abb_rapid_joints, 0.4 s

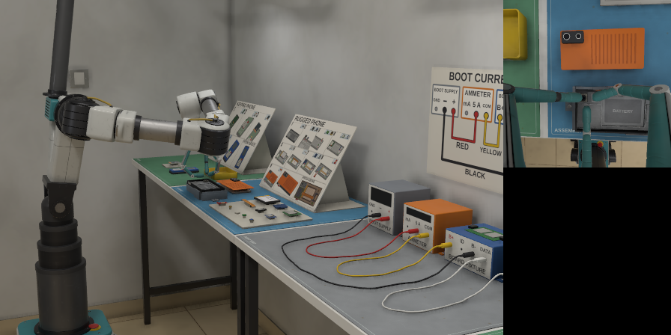R joints 88 25 -74 105 -110 98 16, 537 23 34, 25 4 -97, -49 -86 -16, 20, tips 0 -16 167, 14 8 168, -14 7 167. Torso joints 242. Base. Camera -232 -2102 518, 40 90 -19, 91 -41 0
MoveAbsJ [87.8,24.8,-73.8,105.1,-110.4,98.4,16.2], vmax, fine, tool0;
g_MoveTo 19.5;
Set_thumb [0.0,-16.3,166.9];
Set_index [14.4,8.3,168.0];
Set_middle [-13.8,7.2,167.1];
Set_torso [242.1];
Set_base [0.0,0.0,0.0];

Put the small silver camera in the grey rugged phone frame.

MoveAbsJ [86.9,34.9,-71.6,109.3,-106.6,98.2,12.1], vmax, fine, tool0;
Set_thumb [0.0,-16.5,167.0];
Set_index [14.5,8.3,167.9];
Set_middle [-13.8,8.2,167.1];
Set_base [0.0,-0.2,0.0];
